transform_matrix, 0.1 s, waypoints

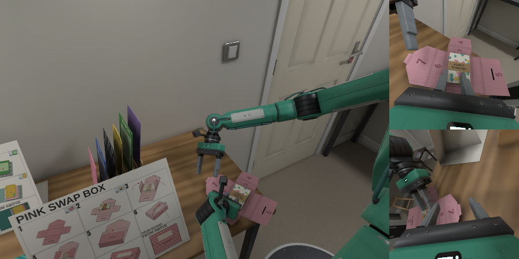R 582 130 63, -36 67 -65, 92 13 -37, 74. L 447 145 32, 11 -79 -61, -99 -13 0, 30. Base. Camera 203 619 781, 52 -58 -62, -75 -67 -1
right matrix: 0.162 0.918 -0.362 0.582 0.732 0.134 0.668 0.130 0.662 -0.373 -0.650 0.063; gripper: 0.074
left matrix: 0.078 -0.991 0.109 0.447 -0.604 -0.134 -0.785 0.145 0.793 -0.004 -0.609 0.032; gripper: 0.030
base: 0.000 0.000 0.000

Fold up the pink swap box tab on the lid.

right matrix: 0.193 0.906 -0.377 0.589 0.739 0.118 0.663 0.131 0.645 -0.407 -0.647 0.049
left matrix: 0.086 -0.991 0.103 0.445 -0.620 -0.134 -0.773 0.145 0.780 0.003 -0.626 0.026
base: 0.000 -0.001 0.001
